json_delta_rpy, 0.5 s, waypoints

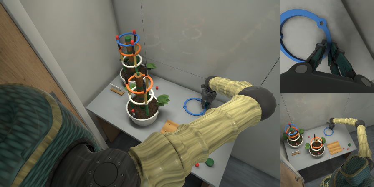R 835 -421 20, 0 0 -100, 36 -93 0, 16. Base. Camera 37 -346 1051, 56 30 -77, 37 -93 -10

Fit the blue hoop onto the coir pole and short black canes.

{"arm": {"position": {"x": -0.5, "y": 0.3, "z": 176.2}, "rotation": {"roll": -0.1, "pitch": 0.1, "yaw": -1.0}, "grip": 0.00}}
